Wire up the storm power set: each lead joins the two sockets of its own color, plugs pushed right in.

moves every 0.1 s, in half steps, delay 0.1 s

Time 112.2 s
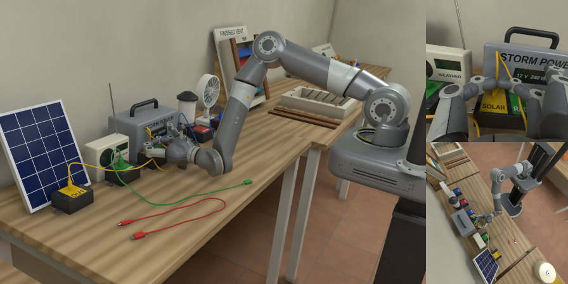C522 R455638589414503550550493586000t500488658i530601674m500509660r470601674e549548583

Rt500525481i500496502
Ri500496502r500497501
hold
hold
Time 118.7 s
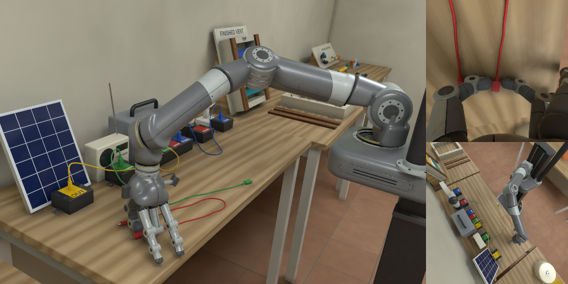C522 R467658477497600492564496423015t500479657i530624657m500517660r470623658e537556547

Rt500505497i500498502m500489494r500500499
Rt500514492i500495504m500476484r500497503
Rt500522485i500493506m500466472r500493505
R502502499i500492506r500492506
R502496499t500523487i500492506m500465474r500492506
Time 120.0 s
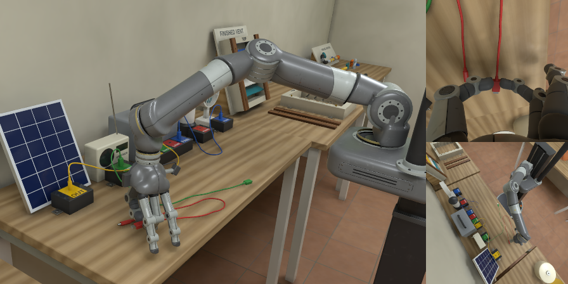C522 R467648477497600492564495423010t500482657i530601673m500515660r470600675e538550548

hold
hold
R500474509499498498500
R502444517500496500500
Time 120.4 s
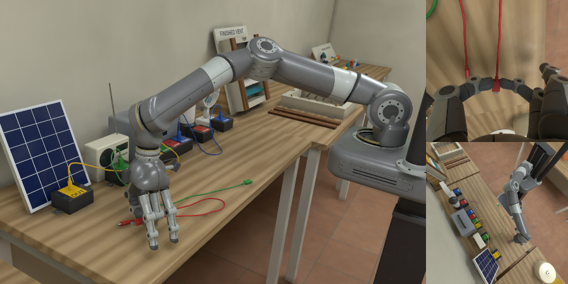C522 R468646477498600492564495423010t500482657i530595676m500515660r470599675e538548548

R502414526500490500500e516460526
R505400531500482500500e516460530
R506394545503470496500e520460528
R507398560508460494500e516468521
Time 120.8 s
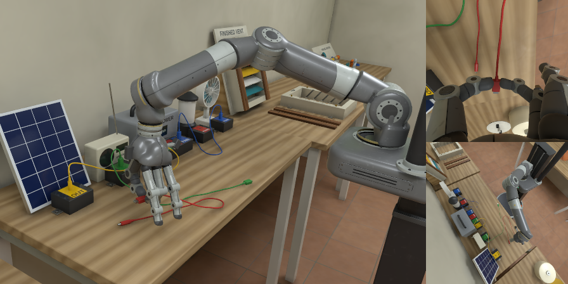C522 R468630482498600491570495429010t500482657i530595676m500515660r470599675e541541553

R509424577514452488500
R510454590519446485500
R510482595526444486500
R511496596534444487500
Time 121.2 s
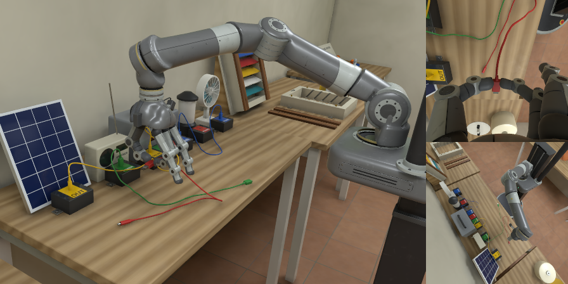C522 R470613501507600503592495461010t500482657i530595676m500515660r470599675e544536558

R512502591539444488500e499502498
R514502586541444492500
R513504584543446495500
R515504583545446499500
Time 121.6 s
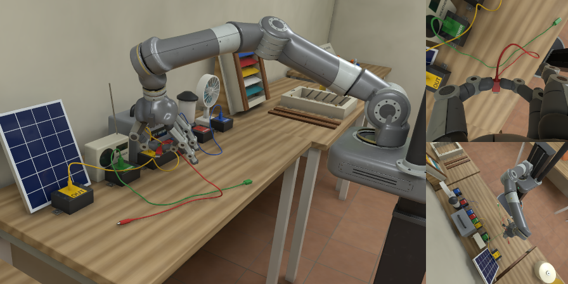C522 R473613519507595530600494496010t500482657i530595676m500515660r470599675e545535559

R515504583545446503500e520486542
R515504583545446508500e523490556
R517506586543448513500e529488564
R518506585543448518500e536488572
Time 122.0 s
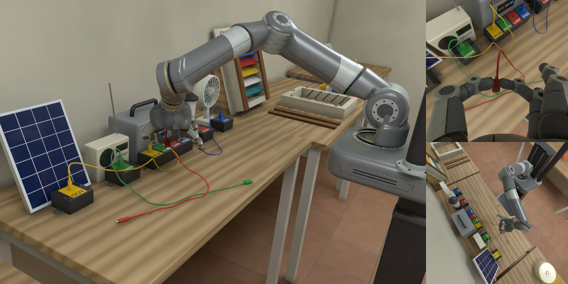C522 R475613540482578560592491538010t500482657i530595676m500515660r470599675e551531572

R519506587541450521500e541494578
R518506590538452525500e547502584
R518506588535458527500e550510585
R516506582529462525500e551514579
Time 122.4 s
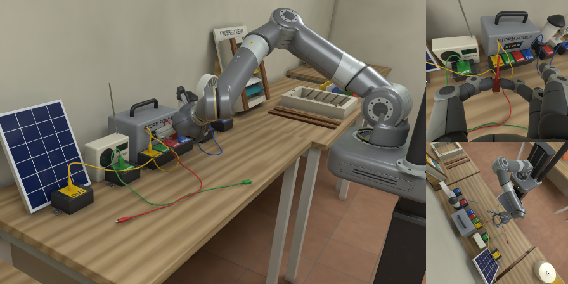C522 R478614557451555567576490564010t500482657i530595676m500515660r470599675e558531586

R516506585528466526500e554498562
R515504592527470529500e549466528
R514504599524472528500e541456510
R513506613520480525500e539484527
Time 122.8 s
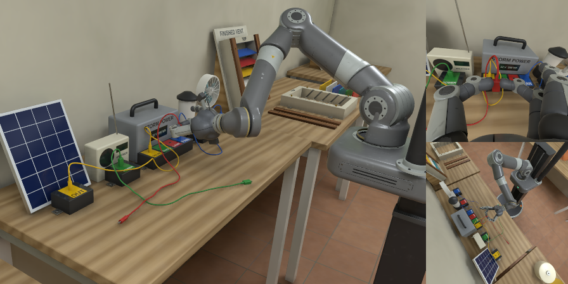C522 R481615579423525558557487581010t500482657i530595676m500515660r470599675e572527599

R509514624515488524500e535518545
R491532616511494517500
R471546595506498508500
R460556565
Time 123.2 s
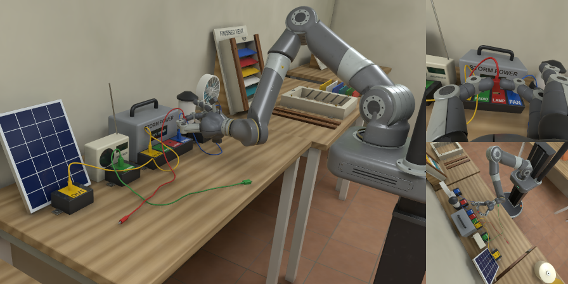C522 R481620604416508553552486584010t500482657i530595676m500515660r470599675e576533607

R457554543
R464544526
R472532515
R485516506
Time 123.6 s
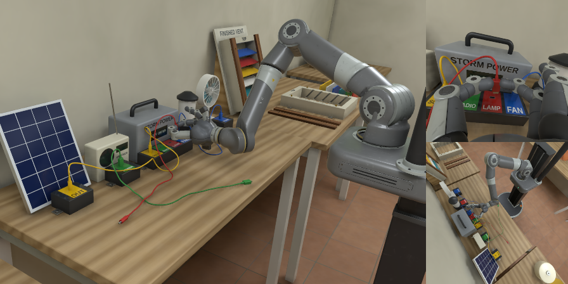C522 R473631612416507553552486584010t500482657i530595676m500515660r470599675e572542608

hold
R500498500
hold
hold
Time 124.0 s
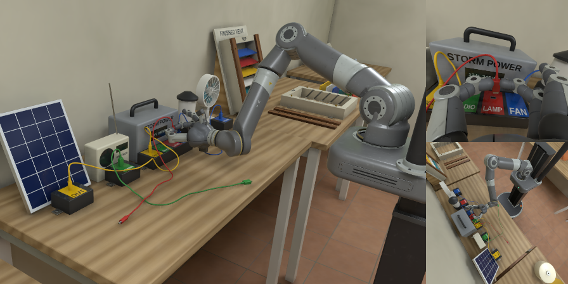C522 R472632613416508554552486584010t500482657i530595676m500515660r470599675e571543608

hold
R499498498
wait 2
R498502501
R496516502501502502500
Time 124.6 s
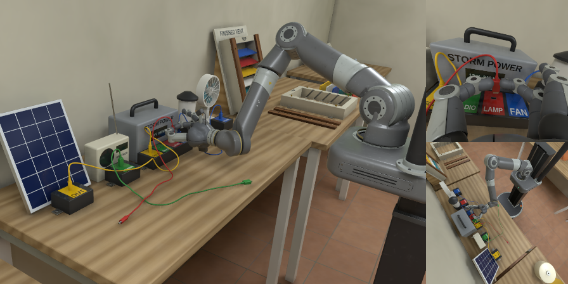C522 R472632613416508554552486584010t500482657i530595676m500515660r470599675e571543608

R492530502
R489534506498502501500
R489526508
R492516506
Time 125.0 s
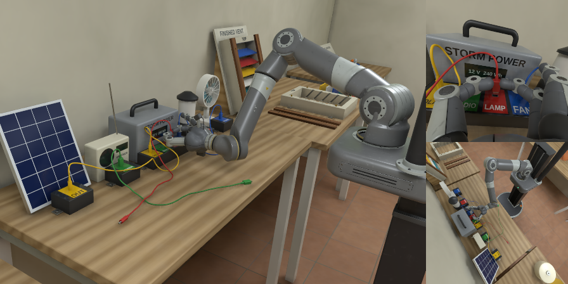C522 R470637613417507555554487583010t500482657i530595676m500515660r470599675e569548608

R495510503t500524485i500499500m500462471
R498506501
R502506499
hold
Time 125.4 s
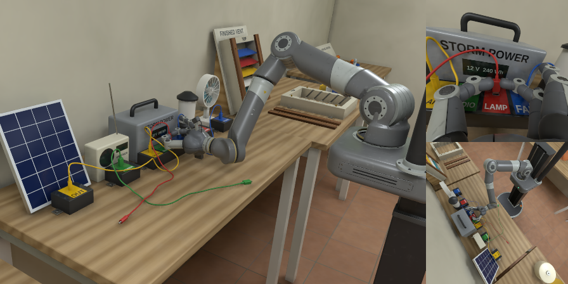C522 R469639614417507555554487583010t500482657i530595676m500515660r470599675e568551608

hold
hold
R500508500
R501514502
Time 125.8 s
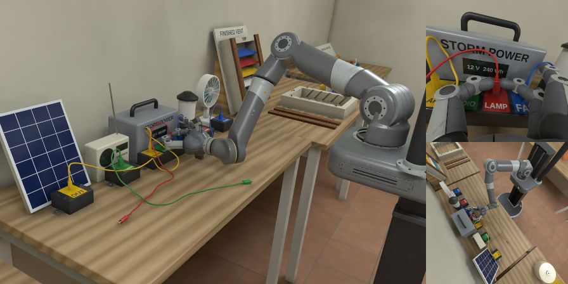C522 R469640614417507555554487583010t500482657i530594676m500515660r470599675e568551608

R501518502
R501520502
R501520502
R501522502
